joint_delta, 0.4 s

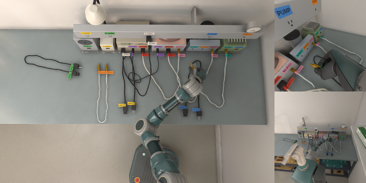R joints 32 29 103 102 -32 -76 46, 33 -742 962, 38 -45 -81, -89 -41 -19, 3, tips 21 33 124, 16 57 125, 7 45 63, -10 43 56, -22 42 51. Torso joints 759. Base. Camera 267 -380 2125, 3 -13 -99, -96 -26 0

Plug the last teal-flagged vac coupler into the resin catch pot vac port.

R503564523286368620735497t500529487i506470484m500500500r500500500l501499500 B500500500
